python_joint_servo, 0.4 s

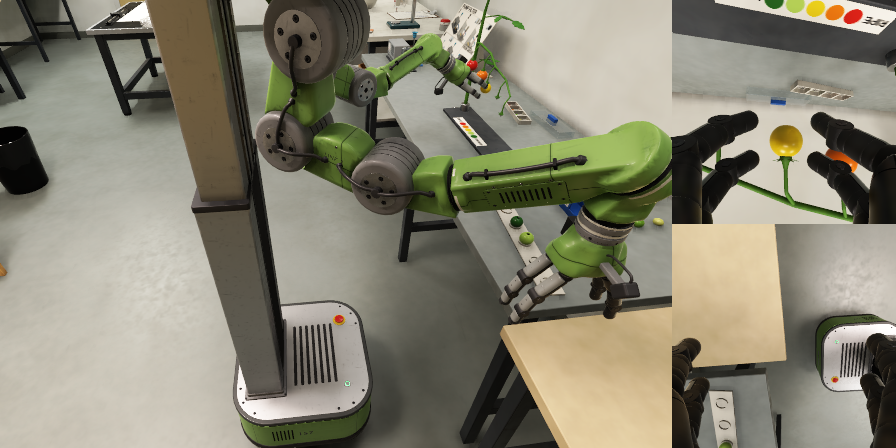R joints 33 -17 83 50 114 155 -96, 427 -419 974, 0 0 -100, -100 4 0, 126, tips 18 -74 147, 18 74 147, -18 74 147, -18 -74 147. L joints 35 0 50 55 40 -63 -101, 658 499 970, 80 17 -57, -21 98 0, 41, tips 19 28 147, 18 -28 146, -18 -29 147, -18 28 147. Torso joints 740. Base. Camera 48 -768 1456, 8 77 -63, 99 -10 -1
right.servo_j([0.572, -0.296, 1.441, 0.866, 1.995, 2.698, -1.677])
right.gripper.move(0.126)
right.move_thumb(0.018, -0.074, 0.147)
right.move_index(0.018, 0.074, 0.147)
right.move_middle(-0.018, 0.074, 0.147)
right.move_ring(-0.018, -0.074, 0.147)
left.servo_j([0.606, -0.007, 0.867, 0.958, 0.706, -1.095, -1.759])
left.gripper.move(0.041)
left.move_thumb(0.019, 0.028, 0.147)
left.move_index(0.018, -0.028, 0.146)
left.move_middle(-0.018, -0.029, 0.147)
left.move_ring(-0.018, 0.028, 0.147)
torso.move(0.740)
base.move(0.000, 0.000, 0.000)

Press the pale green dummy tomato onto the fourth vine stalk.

right.servo_j([0.570, -0.292, 1.438, 0.864, 1.995, 2.697, -1.675])
left.servo_j([0.510, -0.361, 0.970, 1.231, 0.634, -1.081, -1.686])
left.move_thumb(0.019, 0.029, 0.146)
left.move_index(0.018, -0.029, 0.146)
